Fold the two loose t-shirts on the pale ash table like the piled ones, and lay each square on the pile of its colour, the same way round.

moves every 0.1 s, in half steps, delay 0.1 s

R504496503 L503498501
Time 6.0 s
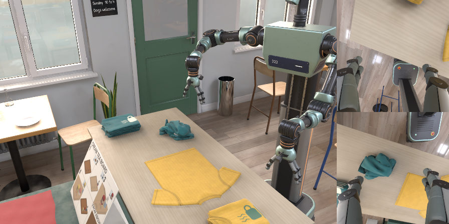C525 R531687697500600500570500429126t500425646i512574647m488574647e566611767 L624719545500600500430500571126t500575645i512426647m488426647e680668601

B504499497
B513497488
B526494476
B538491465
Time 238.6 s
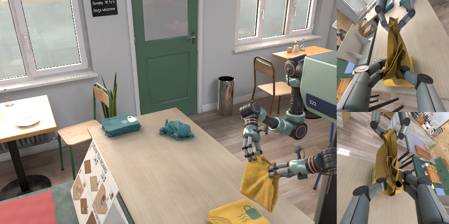C525 R584689529492558419425443466003t500491643i512511645m488511645e653695601 L596689502434558548575557534004t500510643i512489645m488490646e696695506

R501520502e491536496 L503520501e492536497
hold
hold
hold
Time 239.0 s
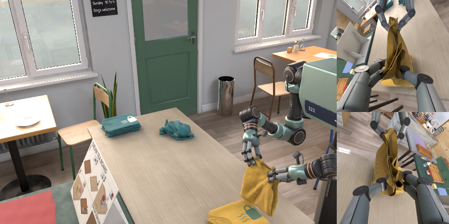C525 R584692529492558419425443466003t500491643i512511645m488511645e652700601 L596692502434558548575557534004t500510643i512489645m488490646e695699506

hold
hold
hold
hold
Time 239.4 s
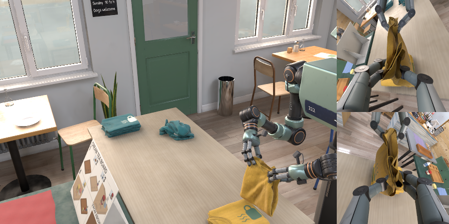C525 R584692529492558419425443466003t500491643i512511645m488511645e652700601 L597692502434558548575557534004t500510643i512489645m488490646e695699506

hold
hold
hold
hold
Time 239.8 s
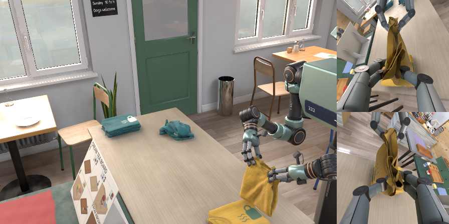C525 R584692529492558419425443466003t500491643i512511645m488511645e652700601 L596692502434558548575557534004t500510643i512489645m488490646e695699506

hold
R510504502 L510504502
R519510501500498500500 L519508501
R523514501 L523514501500498500500
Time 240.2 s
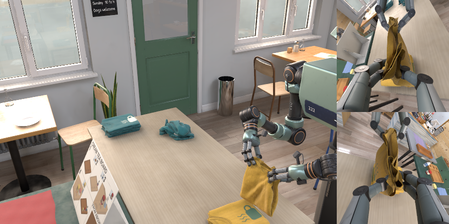C525 R585693529493558419425443466003t500491643i512511645m488511645e654699600 L597693502434558548575557534004t500510643i512489645m488490646e697699506

R521518500500498500500 L520518499
R508522498502498499500 L507524496502498499500
R493528495503500496500 L494528494503498496500
R479528491503500494500 L480528492503500494500
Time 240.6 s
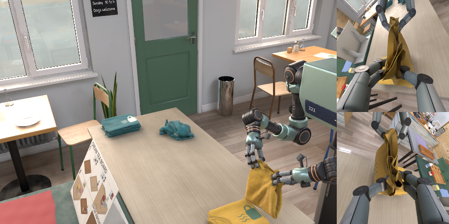C525 R588697529494558419426443465003t500491643i512511645m488511645e657699599 L600697501434558547575557535004t500510643i512489645m488490646e702699505

R472526490503500492500 L474526489503500492500
R469524489503500492500 L470524486503500492500
R471520488505500493500 L470520486503500492500
R473514487505500493500 L473514487503500494500
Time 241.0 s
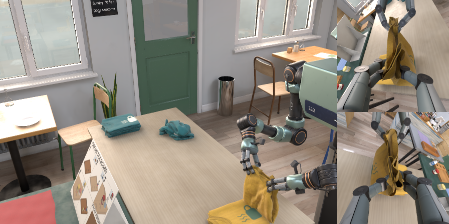C525 R582703526497560420423448464003t500491643i512511645m488511645e650699599 L594703499437561548578552536004t500510643i512489645m488490646e696700501

R475512486503500492500 L475512486503500494500
R476510488503500492500 L475512486503500494500
R477508490503500494500 L476508488503500492500
R479506491503502496500 L481504490503500494500
